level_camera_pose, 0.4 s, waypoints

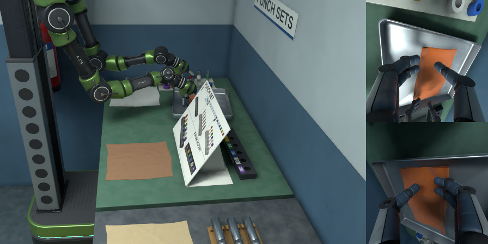R 107 930 1668, 42 91 0, -91 42 -1, 29, tips 0 -23 146, 12 22 146, -12 22 147. L 64 901 1859, 37 93 5, 92 -37 13, 28, tips 0 23 146, 12 -22 147, -12 -22 146. Base. Camera 1798, 2 52 85, 100 -4 0
R527733667542591500409542499029t500500500i500500500m500500500 L516725715537593505592463513028t500500500i500500500m500500500 B500500500

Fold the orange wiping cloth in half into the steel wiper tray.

R529735667i500501500 L513722716534594506593465515028i500499500
